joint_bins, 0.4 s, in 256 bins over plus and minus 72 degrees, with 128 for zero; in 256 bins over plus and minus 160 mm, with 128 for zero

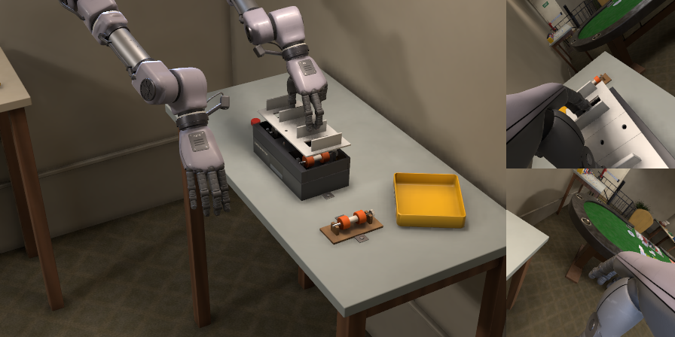R joints 41 -18 26 147 35 -151, 621 44 167, 0 0 -100, 100 0 0, 96, tips 15 -12 123, 26 105 124, 5 106 125, -16 106 122, -40 102 103. L joints -18 12 99 4 -44 12, 373 348 147, 0 0 -100, -99 -11 0, 87, tips 14 4 124, 25 -98 125, 5 -98 125, -11 -40 61, -27 -38 56. Torso joints 761. Base. Camera 1946 -332 1124, -79 28 -55, 35 94 -2

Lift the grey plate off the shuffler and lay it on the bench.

128 128 128 128 128 128 255 128 128 128 128 128 128 128 128 128 128 128 128 128 128 128 125 154 117 152 142 130 191 128 128 128 128 128 128 128 128 128 128 127 126 128 128 127 128 128 128 128
